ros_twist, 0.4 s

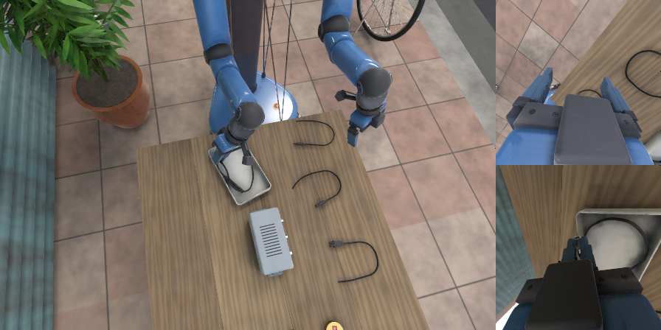R 495 -352 59, 2 -48 -88, -20 86 -48, 13. L 610 110 112, 23 22 -95, 32 -94 -14, 94. Camera 801 -405 852, -29 16 -94, 40 92 3

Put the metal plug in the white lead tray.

right_twist: {linear: {x: -0.001, y: 0.002, z: -0.003}, angular: {x: 0.02, y: 0.01, z: -0.02}}
right_gripper: {position: 0.000}
left_twist: {linear: {x: 0.000, y: 0.000, z: 0.000}, angular: {x: 0.00, y: 0.00, z: 0.00}}
left_gripper: {position: 0.094}
